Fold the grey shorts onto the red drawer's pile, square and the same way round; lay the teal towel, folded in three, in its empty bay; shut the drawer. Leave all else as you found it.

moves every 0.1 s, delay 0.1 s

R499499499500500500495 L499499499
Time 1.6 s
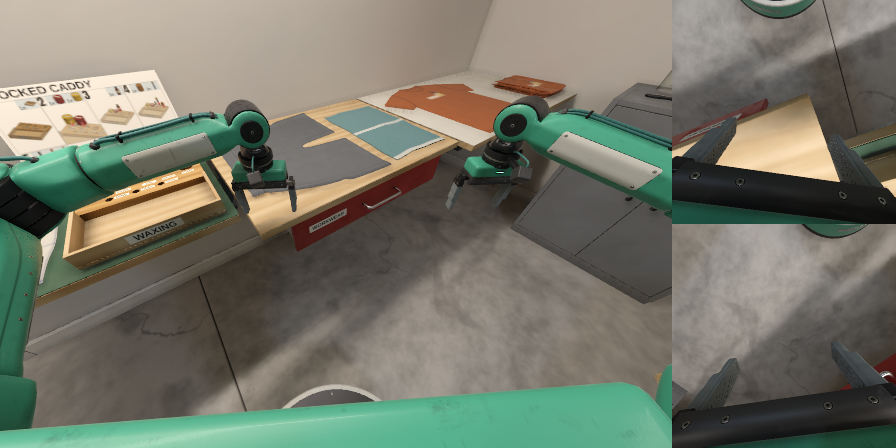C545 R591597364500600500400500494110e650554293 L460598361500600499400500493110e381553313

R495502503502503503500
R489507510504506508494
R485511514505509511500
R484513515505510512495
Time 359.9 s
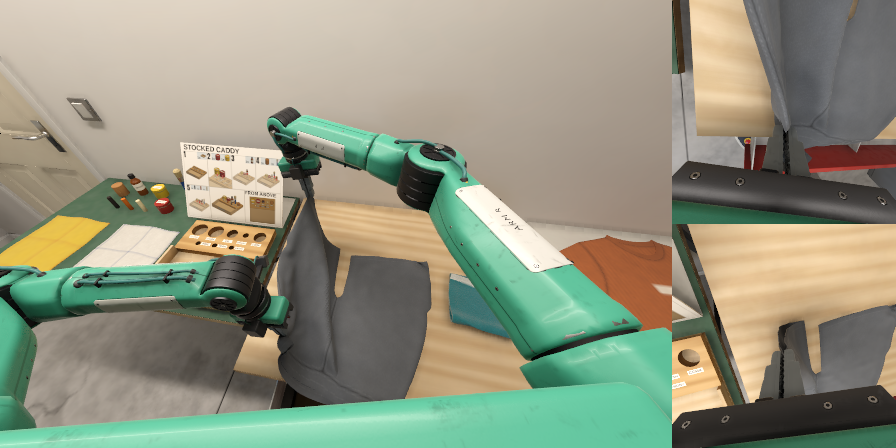C545 R483611394521598496596479484003e545557338 L471639300524597497596476484004e366588292

hold
hold
R507493489501500502500 L508494491500500503500
R512488481501500504500 L514489483501500505500
R518486478501500505500 L518486480501500507500
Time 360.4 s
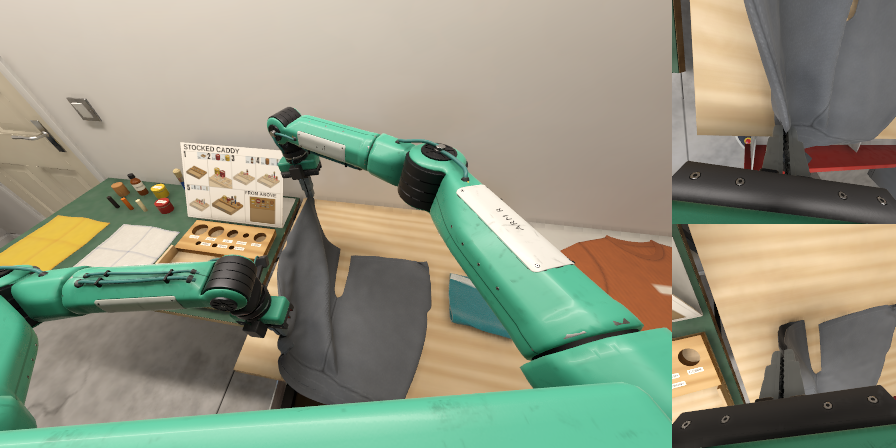C545 R483610392520598497597480484003e548557339 L473638299523597496596477484004e369588294

R518486479500500505500 L519487482501500507500
R517487480500500505500 L519488484501500506500
R518487482500500505500 L519489485501500506500
R520488484500500505500 L521490486501500506500
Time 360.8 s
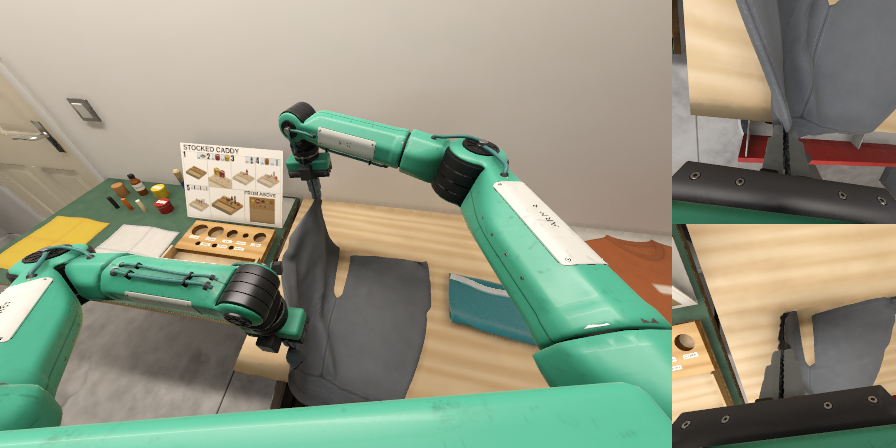C545 R489605384513599498598487484003e564556340 L479633291514599498598486484004e381589307

R522488486500500505500 L523491486501500506500
R523488487500500505500 L524491488500500506500
R524488488501500504500 L525491488500500506500e546488525
R525491490501500504500 L524493489501500504500e543480522
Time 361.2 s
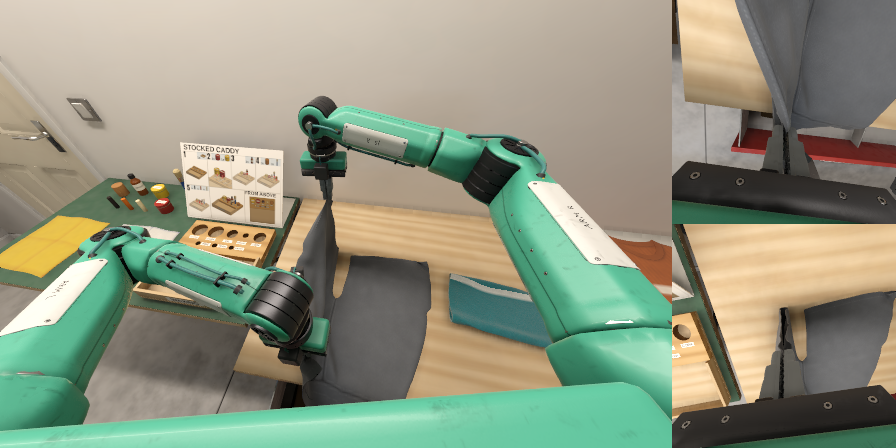C545 R498601378506600499599494484003e579556339 L488629286505600499599495484004e401589318

R525494491500500504500 L523496491501500503500e537485516
R526500493500500504500 L522502492500501501500
R526504495501501504500 L521508493500502500500
R526510496500501504500 L519513493500502500500
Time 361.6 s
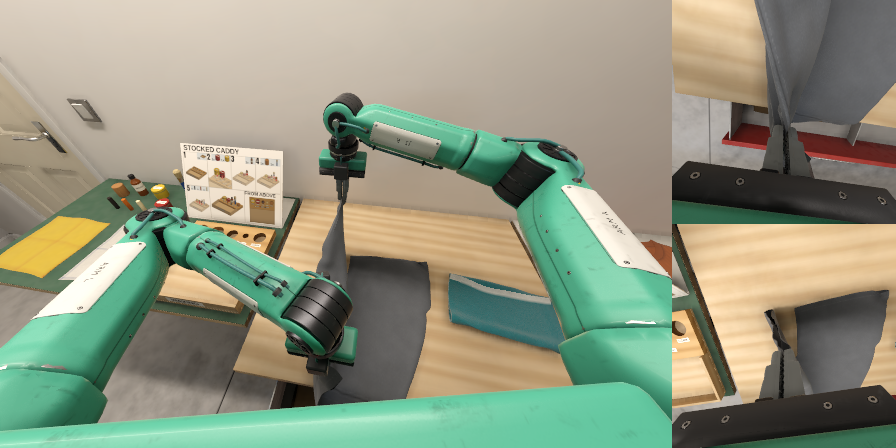C545 R508599375500600500599500484003e592557336 L498629283500600500599500484004e417584326

R527514496500501504500 L519516494500503500500
R528517496501501504500 L518516495
R528518495501501504500 L517515496500502500500
R527521495501501504500 L516514496500502500500
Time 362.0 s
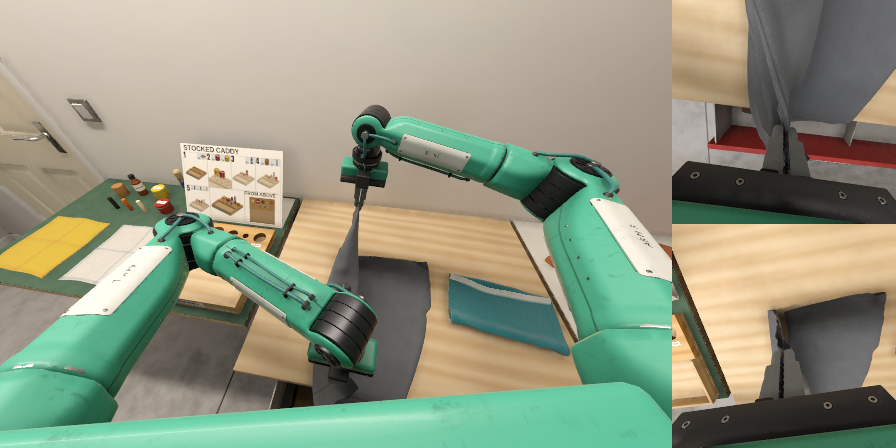C545 R520605374494600501598506483003e606561331 L506635281500600500598500480004e427589326

R527524495500501505500 L515514496500502500500
R528526496501501505500e531514480 L515515496500502501500
R528528496501501505500e530512479 L515515496500502501500
R528529495501501505500e528515478 L514514496501502501500
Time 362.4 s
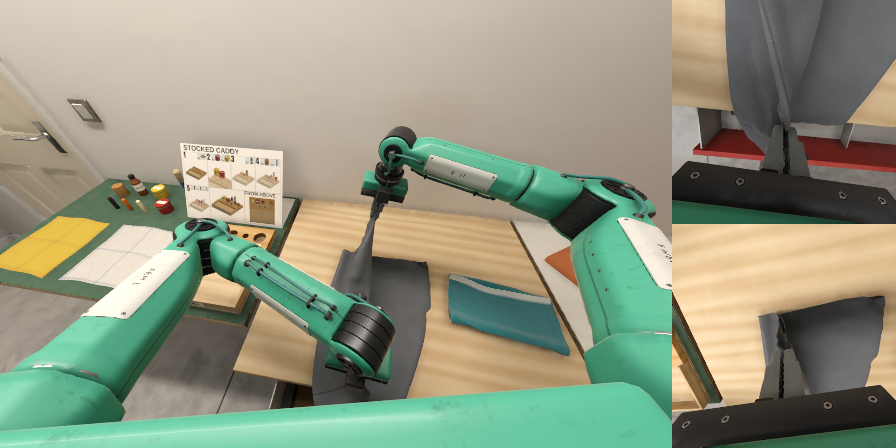C545 R532615372487599502597513481003e619567324 L513642280499600500597501478004e434592326

R528530495501501505500e526517477 L514514496501502501500
R528530495501501506500e526516475 L514514497
R529529495501501506500e526512474 L514514496500502501500
R531530495502502506500 L515513496500503501500
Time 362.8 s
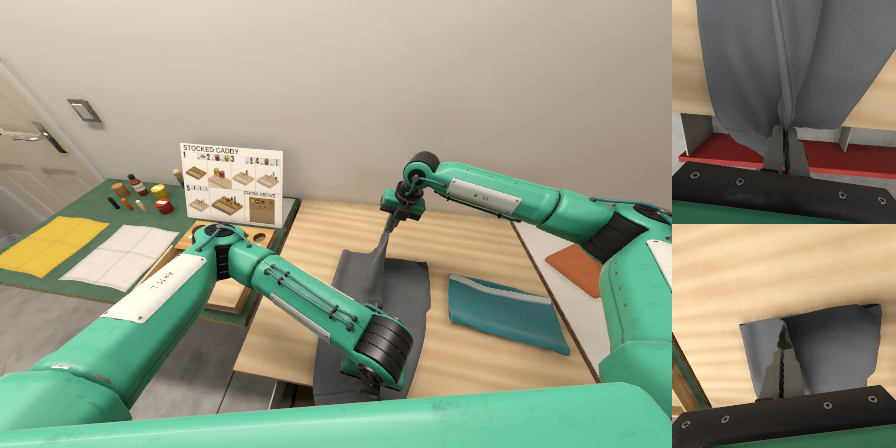C545 R544628371479598504596521480003e630574314 L519648279497600501597503475004e441595325

R532531495502502507500 L516513496501503502500
R534532495502502508500 L517514496501502503500
R535533495502502508500 L517514495501502503500
R534533495502502508500 L516514495501502504500
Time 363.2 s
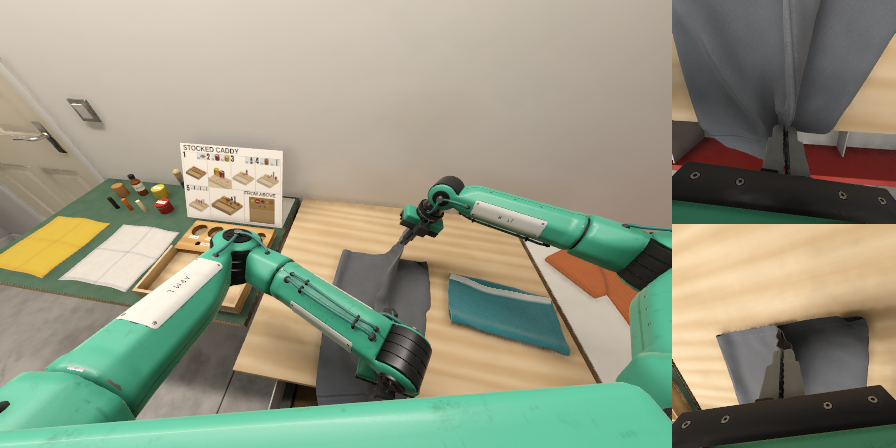C545 R558641369470595507593531478003e641578301 L526654277494600502596506472004e450598323

R532531496502502507500 L515513496502503504500
R528526496502502506500 L513511497502503503500
R523521496502502505500 L510509497501502503500
R517515497502501504500 L508507497501502503500
